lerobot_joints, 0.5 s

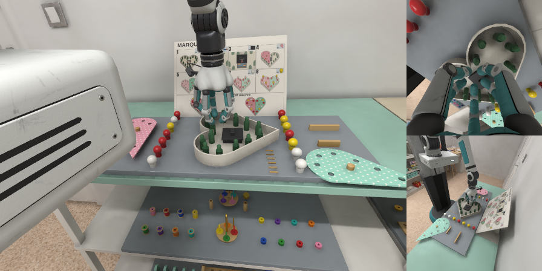R joints -2 46 106 -1 29 77, 572 12 898, 1 -1 -100, 26 -96 1, 28, tips 0 -21 146, 22 -7 147, 13 18 147, -13 18 147, -23 -8 147. Torso joints 799. Base. Camera 58 -228 1179, 75 42 -52, 45 -89 -8
{"j1.pos": -1.6, "j2.pos": 45.6, "j3.pos": 105.5, "j4.pos": -1.2, "j5.pos": 28.6, "j6.pos": 77.4, "grip.pos": 17, "thumb_x.pos": 0.0, "thumb_y.pos": -21.2, "thumb_z.pos": 146.4, "index_x.pos": 21.8, "index_y.pos": -6.9, "index_z.pos": 146.7, "middle_x.pos": 12.8, "middle_y.pos": 17.9, "middle_z.pos": 146.9, "ring_x.pos": -13.0, "ring_y.pos": 17.9, "ring_z.pos": 146.7, "little_x.pos": -23.2, "little_y.pos": -7.6, "little_z.pos": 146.9, "t1.pos": 798.9, "forward.pos": 0.0, "left.pos": 0.0, "turn_left.pos": 0.0}

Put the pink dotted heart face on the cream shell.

{"j1.pos": -15.4, "j2.pos": 43.8, "j3.pos": 108.5, "j4.pos": -0.3, "j5.pos": 27.7, "j6.pos": 99.6, "grip.pos": 16, "thumb_x.pos": 0.0, "thumb_y.pos": -21.2, "thumb_z.pos": 146.8, "index_x.pos": 20.1, "index_y.pos": -7.0, "index_z.pos": 146.2, "middle_x.pos": 12.7, "middle_y.pos": 17.0, "middle_z.pos": 146.5, "ring_x.pos": -12.0, "ring_y.pos": 17.5, "ring_z.pos": 146.3, "little_x.pos": -20.2, "little_y.pos": -6.9, "little_z.pos": 146.2, "t1.pos": 798.9, "forward.pos": 0.0, "left.pos": 0.1, "turn_left.pos": 0.0}
